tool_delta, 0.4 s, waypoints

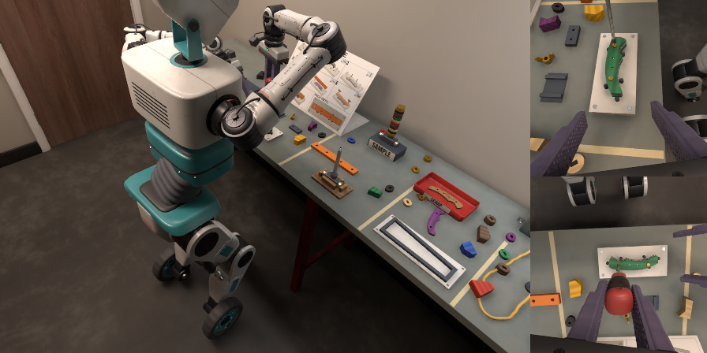R 54 680 1175, 0 100 0, -48 0 88, 33. L -57 818 1272, 44 82 -36, -63 0 -78, 90. Base. Camera 889, 3 70 72, 100 -5 0

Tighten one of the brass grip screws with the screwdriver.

R501503500500500399467 L500500500 B500500500
